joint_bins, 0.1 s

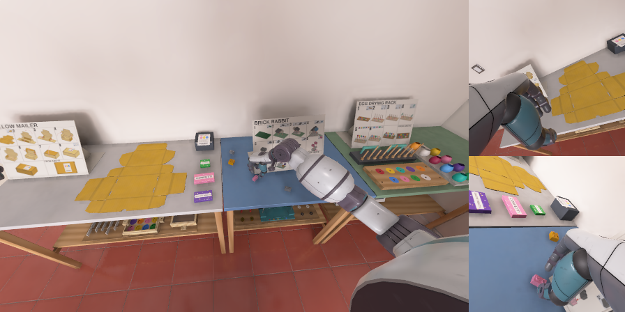R joints 32 46 -20 105 51 -62 -4, 664 -319 50, 0 0 -100, 89 46 0, 16, tips 21 33 153, 23 83 154, 9 55 93. L joints 119 90 -92 121 75 -66 34, 589 478 393, 1 0 -100, -100 0 -1, 36, tips 21 -30 154, 30 -86 154, 5 -87 154. Torso joints 515. Base. Camera 169 -26 711, 69 -23 -69, -32 -95 0

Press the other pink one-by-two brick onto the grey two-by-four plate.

128 127 127 126 128 130 126 33 128 128 128 128 128 128 128 128 128 128 128 128 128 128 128 128 76 128 128 128 128 128 128 128 128 128 128 128 128 128
